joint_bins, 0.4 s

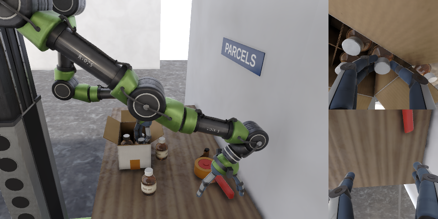R joints 5 45 31 -4 -116 -5, 623 -275 162, 0 0 -100, 100 0 0, 126, tips 0 -75 146, 12 74 147, -12 74 147. L joints -5 -16 108 42 -75 123, 367 103 136, -12 -14 -98, 49 -87 7, 25, tips 0 21 144, 12 -20 146, -12 -22 147. Torso joints 785. Base. Camera 342 -813 744, 13 89 -43, 99 -13 3

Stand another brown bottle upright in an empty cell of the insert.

128 128 127 128 128 128 255 128 128 128 128 128 128 128 128 128 128 129 122 129 132 124 20 128 128 128 128 128 128 128 128 128 128 128 128 128
